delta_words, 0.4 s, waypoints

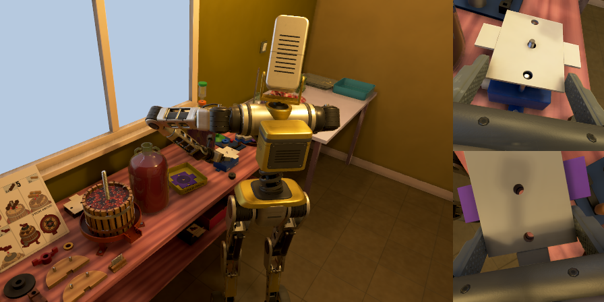R 215 839 1606, -36 90 -24, -55 0 83, 90. L 33 911 1463, 52 48 70, 80 0 -59, 89. Base. Camera 999, 3 52 86, 100 -7 0

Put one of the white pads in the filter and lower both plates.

R up 1 tipaway 0 close 11 L down 32 tipaway 0 close 8 B500500500
